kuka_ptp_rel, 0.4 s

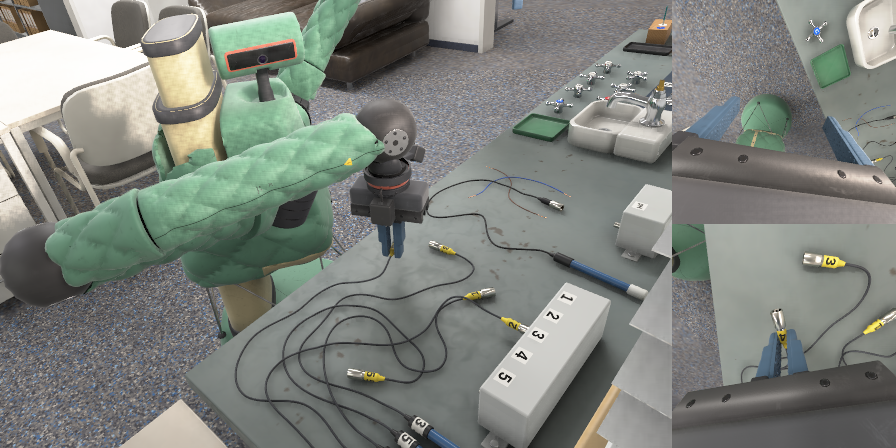R joints 62 133 -38 133 125 -99 -52, 262 -594 853, -1 0 -100, 89 -45 -1, 10. L joints 142 20 -104 87 138 -99 64, 640 -38 1075, 0 0 -100, 0 -100 0, 110. Torso joints 230. Camera 177 -1232 1367, 0 82 -58, 99 -9 -13

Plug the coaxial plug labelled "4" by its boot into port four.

R: PTP_REL {A1 -3.30, A2 2.20, A3 -1.26, A4 -2.89, A5 -0.83, A6 2.66, A7 11.47}
R: GRIP(0.0)
